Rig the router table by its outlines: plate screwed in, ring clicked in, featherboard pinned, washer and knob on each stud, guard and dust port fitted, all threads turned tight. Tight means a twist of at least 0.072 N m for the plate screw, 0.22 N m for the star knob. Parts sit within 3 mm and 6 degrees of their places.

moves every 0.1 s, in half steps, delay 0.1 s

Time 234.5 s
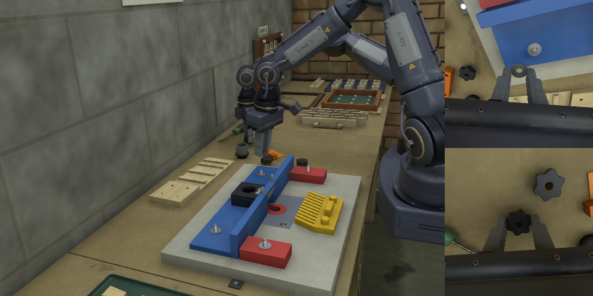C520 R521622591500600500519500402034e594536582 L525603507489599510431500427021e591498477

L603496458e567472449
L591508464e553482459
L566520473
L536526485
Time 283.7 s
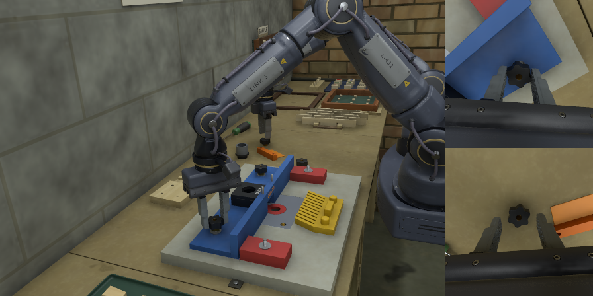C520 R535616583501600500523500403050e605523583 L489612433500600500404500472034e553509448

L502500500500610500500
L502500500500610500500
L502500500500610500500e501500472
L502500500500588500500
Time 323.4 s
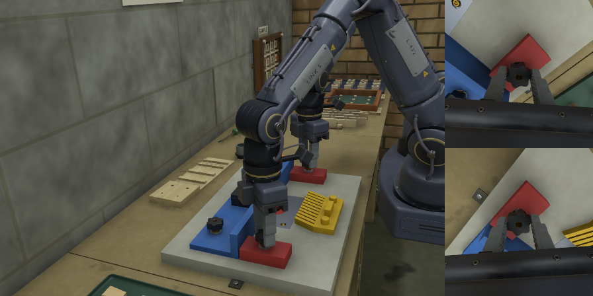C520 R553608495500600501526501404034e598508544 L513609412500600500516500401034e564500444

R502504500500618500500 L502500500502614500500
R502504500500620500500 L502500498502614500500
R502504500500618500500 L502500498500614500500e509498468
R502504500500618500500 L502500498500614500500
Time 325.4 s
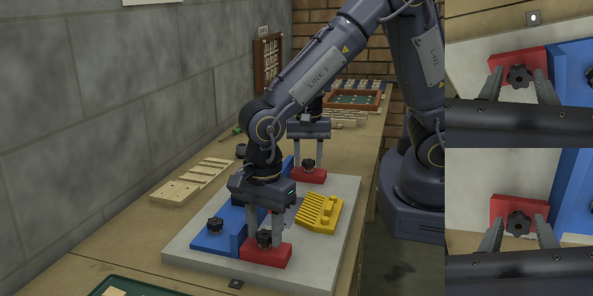C520 R553609495501600500402501522044e606501524 L512609411500600500425500566044e571499422

R502498502498452500500 L504498502500452500500e494498518
R502498500500408502500 L504498502500408500500
R502496500500388502500 L502498502500388500500
R504496500500386500500 L502498500500386500500
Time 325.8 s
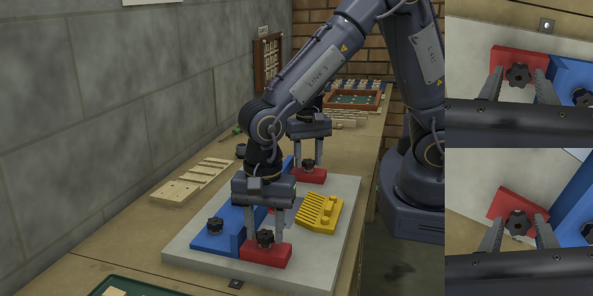C520 R552609495500600500403500476044e605502528 L513609412500600500403500525044e570498425

R504496500500386500500 L502498500500386500500
R502498502500384500500 L504498502500384500500e487502534
R502498502500384500500 L504500502500384498500
R502500502500388500500 L502500502500386498500
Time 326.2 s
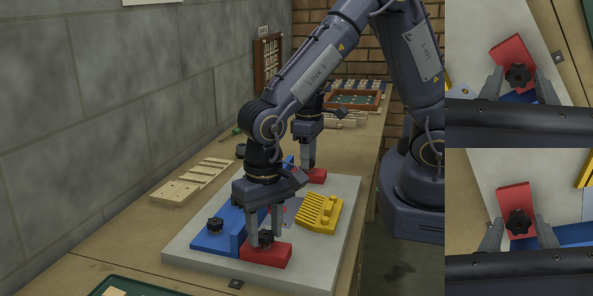C520 R553609496500600500456500410044e602504536 L513609412500600500418500442044e569498431

R502500500500384500500e479520538 L502498500500384500500
R504498500500382500500 L502498500498384500500
R502498500500384500500 L502498502500384500500
R502500500500386500500 L502498500500384500500e481512550
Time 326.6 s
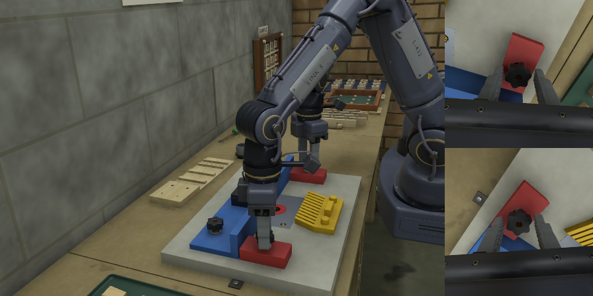C520 R553608496500600501540500408044e598508544 L513609412501600500491500400044e566499439

R502500500500384500500 L504498500500384500500
R504500502500386500500 L502498502500388500500
R504498502500384500500 L502498500500384500500
R502498500500386500500e481530532 L502498500500386500500e475526556
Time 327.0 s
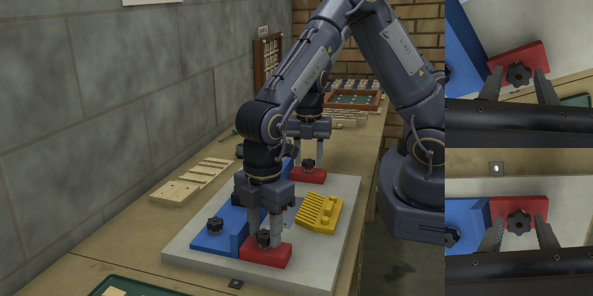C520 R553609496500600501596500473044e595513550 L513609412500600501572500430044e562502449

R502500500500386500500 L504498502498388500500
R502500502500384500500 L504500502498384500500
R504500502498386500500 L502500500500384500500
R502498500498386500500 L502498500500386500500e473540548
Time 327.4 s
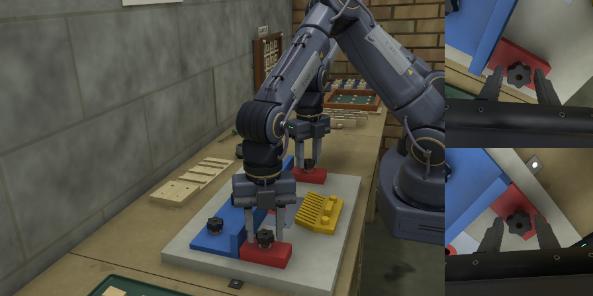C520 R553609496500600500583500556044e591519556 L513609412500600500600500510044e557508461

R502500500500386502500 L502498500500386500500
R502500500500386502500e484534522 L502498502500388502500
R504498500500384500500 L504498500500386502500
R502498502500394500476 L504500500500394500476
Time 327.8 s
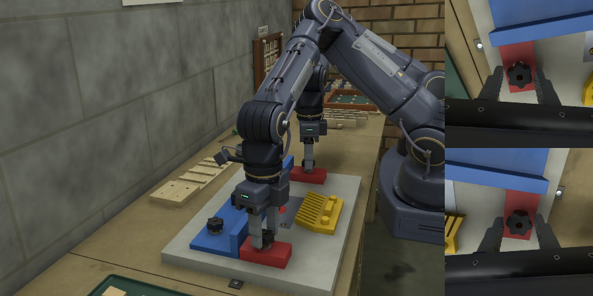C520 R553609495500600500511500599044e588526561 L512609412499600500557500582044e552517471

R502500500500432500500 L504500500500432500500e484532522
R502500500500478500500 L502498500500478500500
hold
hold
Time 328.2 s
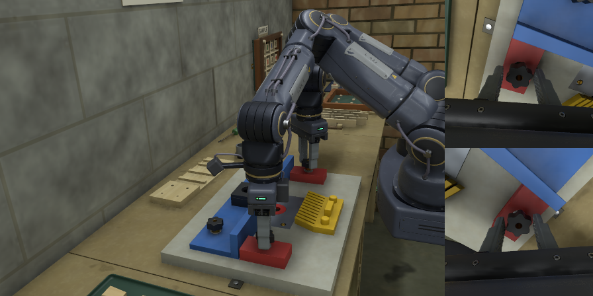C520 R553609495500600500470500595035e586529563 L513609412500600500519500598037e549522475

hold
R502498500500508500500 L502498498500508500500
R502498500500548500500 L502498498500550500500
R502498500500590500500e510480490 L502498498500594500500
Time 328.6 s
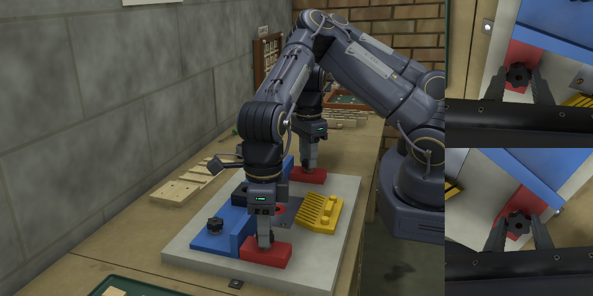C520 R553609495500600500477500597034e586529563 L513609412500600500526500596034e549522475

R502498500500606500500 L502498498500612500500
R502498500500608500500 L502498498500614500500
R502498500500610500500 L502498498500616500500e521462460
R502498500500610500500 L502498500500614500500
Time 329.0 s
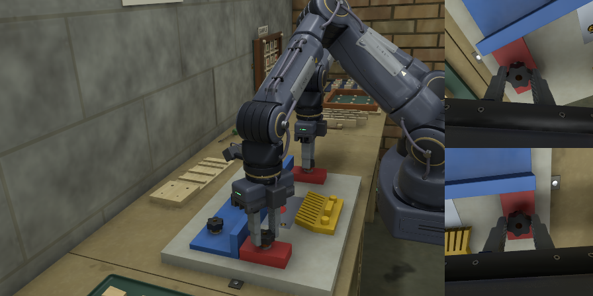C520 R553609496500600500553500585034e589523560 L513609412500600500589500546034e554513467

R502498500500614500500e512474480 L502498500500618500500
R502498500500612500500 L502498500500616500500
R502498500500612500500 L502498498500616500500
R502498500500610500500 L502498498502616500500e519478450
